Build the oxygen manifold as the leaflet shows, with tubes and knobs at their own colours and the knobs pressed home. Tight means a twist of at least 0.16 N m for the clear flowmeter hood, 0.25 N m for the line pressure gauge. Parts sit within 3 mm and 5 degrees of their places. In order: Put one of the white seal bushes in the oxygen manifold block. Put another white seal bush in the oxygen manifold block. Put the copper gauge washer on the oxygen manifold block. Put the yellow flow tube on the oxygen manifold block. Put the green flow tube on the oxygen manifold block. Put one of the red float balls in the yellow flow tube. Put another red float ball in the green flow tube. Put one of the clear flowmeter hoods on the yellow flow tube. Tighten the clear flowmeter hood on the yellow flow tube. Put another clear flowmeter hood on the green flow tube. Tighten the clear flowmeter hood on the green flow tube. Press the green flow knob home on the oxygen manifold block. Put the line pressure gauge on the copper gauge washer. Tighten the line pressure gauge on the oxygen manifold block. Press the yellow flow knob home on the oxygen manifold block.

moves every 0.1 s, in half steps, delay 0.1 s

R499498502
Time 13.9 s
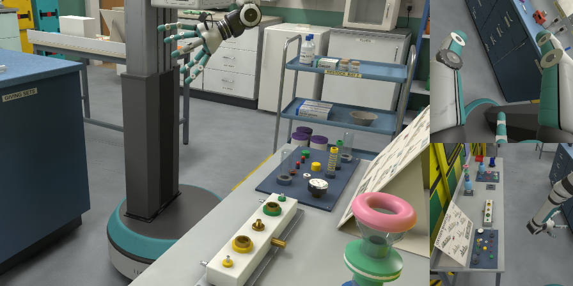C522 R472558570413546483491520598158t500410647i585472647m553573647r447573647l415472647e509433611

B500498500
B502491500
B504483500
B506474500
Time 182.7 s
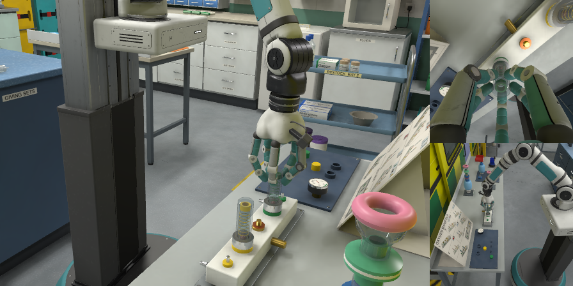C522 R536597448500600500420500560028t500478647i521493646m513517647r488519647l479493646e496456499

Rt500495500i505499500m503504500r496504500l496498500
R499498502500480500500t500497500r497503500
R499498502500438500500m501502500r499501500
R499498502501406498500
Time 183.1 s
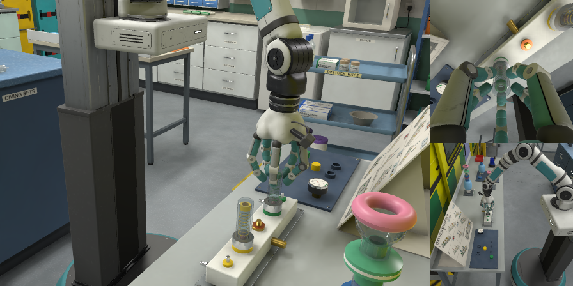C522 R536597448499600500413500550037t500474646i525492646m515521647r484522646l475492646e496456499

R499498502501396498500
R497498500500396500500
R497498500498394499500
R499498502500394500500
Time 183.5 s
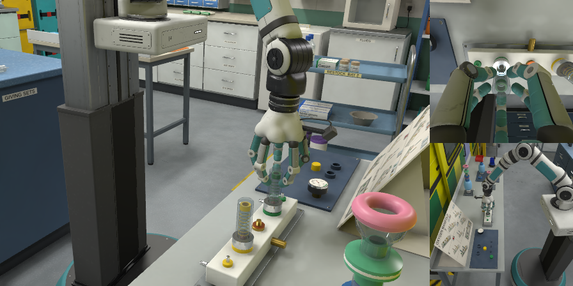C522 R536597448500600500403500475037t500474646i526492646m515521647r484522647l475491646e496456499

R499498502500396500500
R499498502500394500500
R497498500500394500500
R499498502500394500500
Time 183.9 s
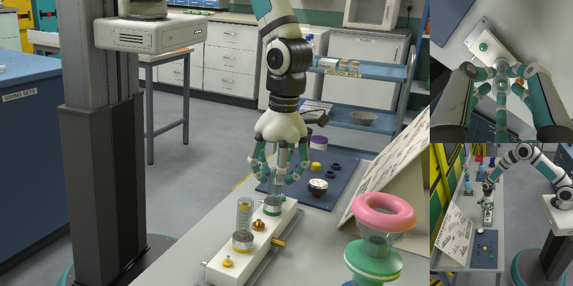C522 R536597448500600500449500414037t500474646i526492646m515521647r484522647l475491646e496456499

R499498502500394500500
R499498502500394500500
R497498500500396500500
R497498500500396500500
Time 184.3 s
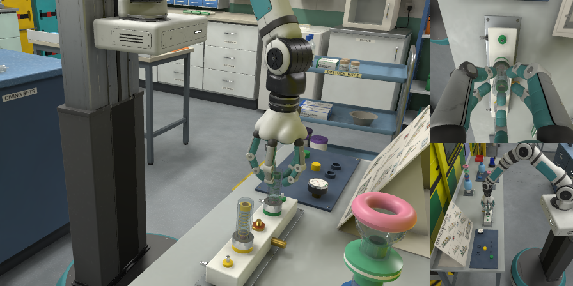C522 R536597448500600500526500403037t500474646i526492646m515521647r484522647l475491646e496456499

R499498502500394500500
R499498502500394500500
R499498502500394500500
R499498502500394500500
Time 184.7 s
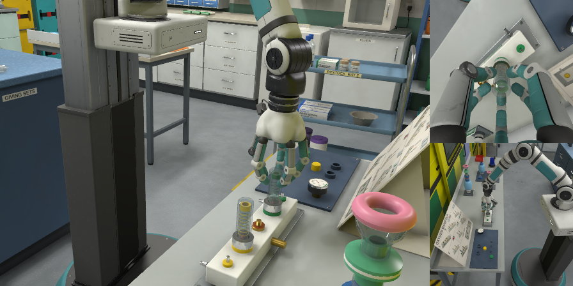C522 R536597448500600500587500450037t500474646i526492646m515521647r484522647l475491646e496456499

R499498502500394500500
R499498502500396500500
R499498502500396500500
R497498500500394500500
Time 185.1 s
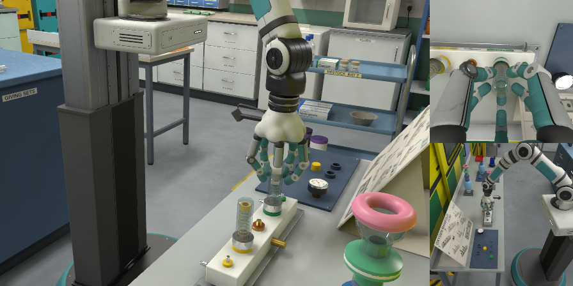C522 R536597448500600500597500526037t500474646i526492646m515521647r484522647l475491646e496456499

R497498500500394500500
R499498502500394500500
R499498502500400500500t500502500i498500500m499498500r501498500l501501500
R499498502500418500500t500505500i496501500m497496500r503496500l504502500
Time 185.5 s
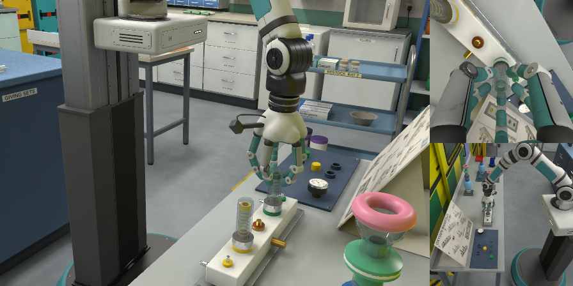C522 R536597448500600500550500587037t500474646i526492646m515521647r484522647l475491646e496456499

R499498502498446499500
R499498502498484499500t500505500i496501500m497496500r503496500l504501500
R499498502500522500500t500505500i496501500m497496500r503496500l504501500
R499498502500562500500t500499500i496501500m497496500r503496500l504501500
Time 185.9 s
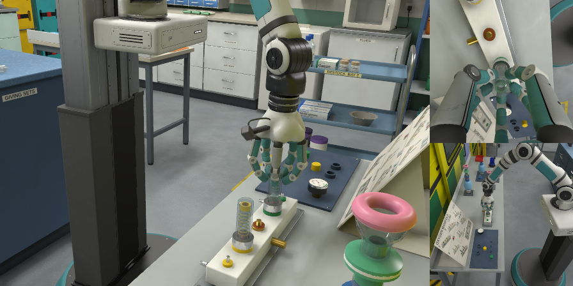C522 R536597448500600500523500597028t500478647i521493646m513518647r487518647l479493646e496456499

R499500502500590500500t500499499i496502500m500500499r500500499l499500500
R497500500500602500500t500506497i495502497m495495496r503494496l505501497
R497500500500604500500t500513495i488505493m490488492r508488492l513504493
R499498502500604500500t500517493i481507488m486482488r513481488l521506489
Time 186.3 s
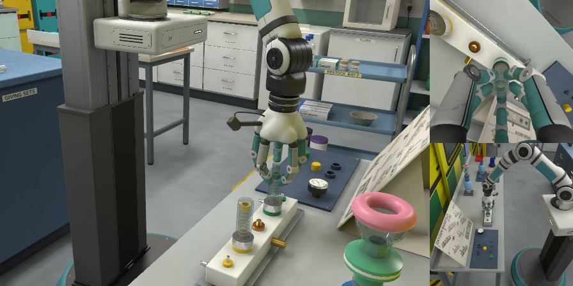C522 R536597448500600500578500563025t500480646i519493646m512516647r488517646l479494646e496456499

R499498502500604500500t500516492i481507488m486482487r513481487l521505488
R499498502500604500500
R497498500500604500500
R497498500500604500500i482507489
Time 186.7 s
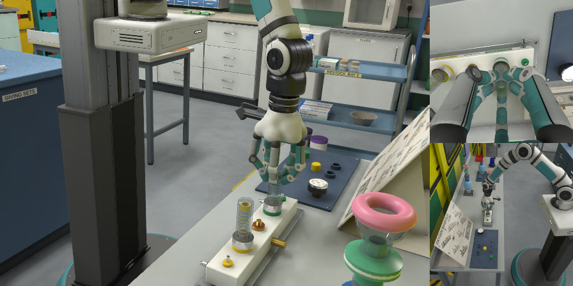C522 R536597448500600500600500490023t500481647i518493646m512515646r489517646l480495646e496456499

R497498500500604500500
R497498500500604500500
R497498500500604500500
R497498500500606500500
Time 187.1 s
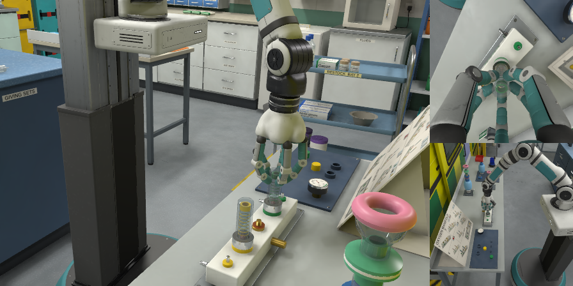C522 R536597448500600500564500423023t500481647i518493646m512515646r489517646l480495646e496456499

R497498500500606500500
R497498500498604499500
R497498500498604499500
R496498502500604500500t500516491i483508489m485483487l520504489
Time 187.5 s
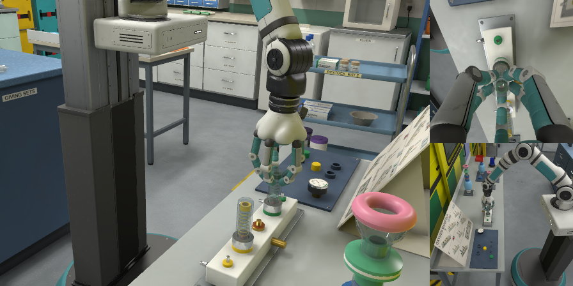C522 R536597448500600500492500400023t500481647i518493646m512515646r489517646l480495646e496456499

R496498502500604500500
R496498502500604500500
R496498502500604500500
R499498502500604500500i483510489l520501489
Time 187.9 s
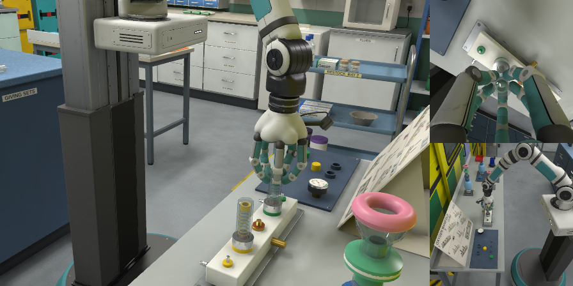C522 R536597448500600500424500435023t500481647i518492646m513515646r491517646l481497646e496456499

R499498502500604500500i483512489m483485487r508480488
R497498500500606500500i484513489m481486487r506479488l519499490
R497498500500594500500i485516489m479488487r503477488l519497490
R496496502500554500500i487518490m477491488r500475489l521492490
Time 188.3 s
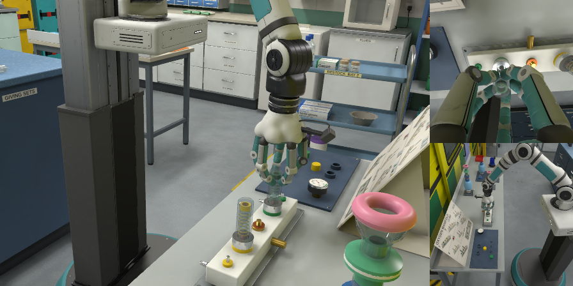C522 R536598448500600500400500505023t500481646i515489645m517509645r497520645l480502645e496456499

R498496503500520500500i489520491m476494489r496474489l522487490
Rt501516491i490522491m475496489r494473489l523484490
Rt501516490m474497489r494472488l523483489
R498496503499502502500t501511494i492514494m482497493r500482492l516490494
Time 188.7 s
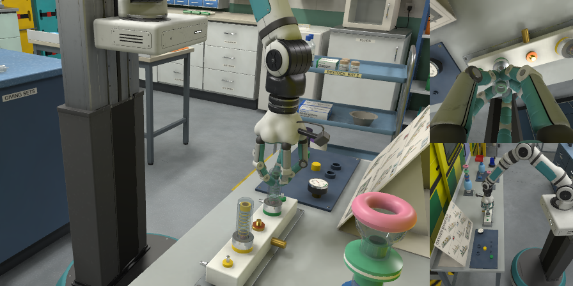C522 R536598448501600500402500519023t500481646i515488645m517508645r499520645l480502645e496456499

R498496503499496502500t500503499i498503499m496499499r499495499l504498499
R498496503500486500500t500499500i500500499m501500500r500501500l500501500
R498496503500468500500i501500500m500501500r499501500l499500500
R497498500500448500500
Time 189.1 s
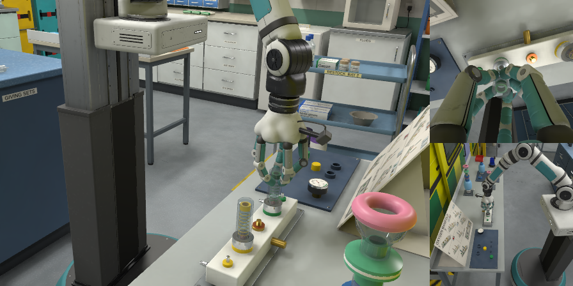C522 R536597448500600500400500505027t500479647i517487645m519509646r499522645l479502645e496456499

R499498502500422500500t500500499i500501499m499501499r499500499l499500499
R498498503500404500500t500497500i502499499m501503499r497502500l497499499
R498498503500396500500t500494500i507500500m501508500r493504501l495495500
R499498502500394500500i509501501m499511501r490501502l496492502
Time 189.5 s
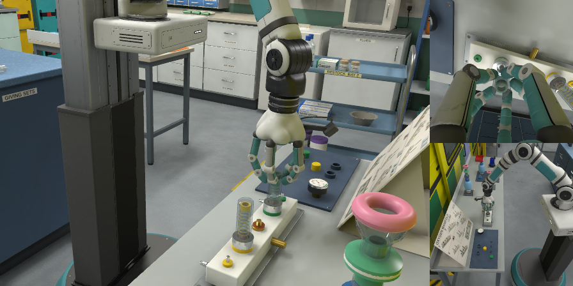C522 R536598448500600500413500451030t500477647i519487645m519511645r497523645l477502645e496456499

R500498500500394500500t500497500i507503501m498509501r490499501l498493502
R499498502500394500500i503503501m498505501l500495501
R499498502500394500500m498502501r496499501
R497498500500394500500r498500500l500498500
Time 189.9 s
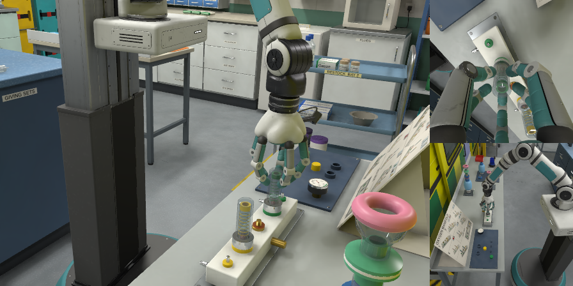C522 R536598448500600500474500403038t500473647i526490646m517521646r486522646l474493646e496456499

R497498500500394500500i499501500m499500500
R499498502500408500500r499500500
R499498502500448500500i500501500
R499498502500482500500
